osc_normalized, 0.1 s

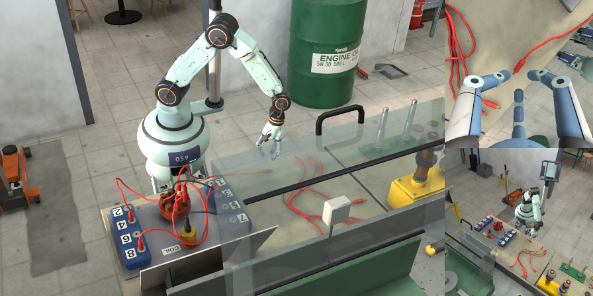R 293 299 106, 3 -18 -98, -99 -13 -1, 36, tips 0 -26 146, 22 13 147, -23 13 146. Base. Camera 1617 -423 1280, -74 29 -60, 38 92 -3

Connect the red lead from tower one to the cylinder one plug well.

[-0.011, -0.009, -0.056, 0.000, 0.000, 0.000, 0.50, 0.000, 0.000, 0.000, 0.000, 0.000, 0.000, 0.000, 0.000, 0.000, 0.000, 0.000, 0.000]
